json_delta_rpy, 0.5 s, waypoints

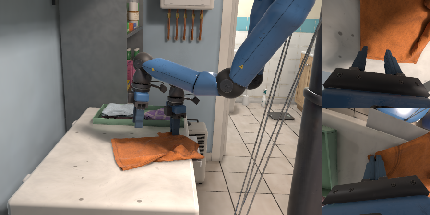R 412 -130 15, 0 0 -100, -47 88 0, 4. L 553 -1 97, 9 0 -100, -24 97 -2, 44. Base. Camera 433 1150 502, 3 -96 -29, -100 -4 2

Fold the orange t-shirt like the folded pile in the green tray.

{"right": {"position": {"x": -12.5, "y": -0.5, "z": -0.9}, "rotation": {"roll": 0.0, "pitch": 0.1, "yaw": 0.0}, "grip": 0.07}, "left": {"position": {"x": 0.6, "y": -0.3, "z": -0.2}, "rotation": {"roll": 0.0, "pitch": 0.0, "yaw": 0.1}}, "base": {"forward": 11.5, "left": 0.0, "turn_left": 0.0}}
